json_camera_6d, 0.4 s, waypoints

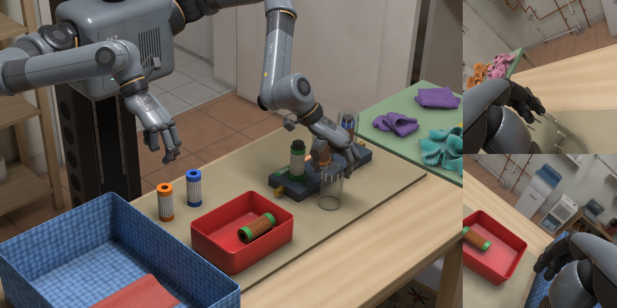R -156 -9 1705, 1 84 54, 65 40 -65, 49, tips 17 14 123, 26 79 125, 6 80 125, -13 40 67. L 243 36 1867, 0 84 54, -98 -11 17, 55, tips 17 -13 124, 27 -86 125, 6 -85 124, -13 -40 66. Base. Camera 1990, -1 -84 -54
{"right": {"position": [-0.156, -0.009, 1.705], "rotation": [0.761, -0.353, 0.544, 0.648, 0.404, -0.645], "gripper": 0.049, "thumb": [0.017, 0.014, 0.123], "index": [0.026, 0.079, 0.125], "middle": [0.006, 0.080, 0.125], "ring": [-0.013, 0.040, 0.067]}, "left": {"position": [0.243, 0.036, 1.867], "rotation": [-0.200, 0.528, -0.825, -0.980, -0.106, 0.170], "gripper": 0.055, "thumb": [0.017, -0.013, 0.124], "index": [0.027, -0.086, 0.125], "middle": [0.006, -0.085, 0.124], "ring": [-0.013, -0.040, 0.066]}, "base": [0.000, 0.000, 0.000]}

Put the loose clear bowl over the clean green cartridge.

{"right": {"position": [-0.156, -0.009, 1.704], "rotation": [0.762, -0.353, 0.544, 0.648, 0.405, -0.645], "gripper": 0.049, "thumb": [0.017, 0.014, 0.123], "index": [0.027, 0.079, 0.125], "middle": [0.006, 0.080, 0.125], "ring": [-0.013, 0.040, 0.066]}, "left": {"position": [0.243, 0.038, 1.869], "rotation": [-0.200, 0.528, -0.825, -0.980, -0.106, 0.170], "gripper": 0.067, "thumb": [0.017, -0.005, 0.124], "index": [0.027, -0.088, 0.125], "middle": [0.006, -0.088, 0.125], "ring": [-0.013, -0.040, 0.067]}, "base": [0.000, 0.000, -0.001]}
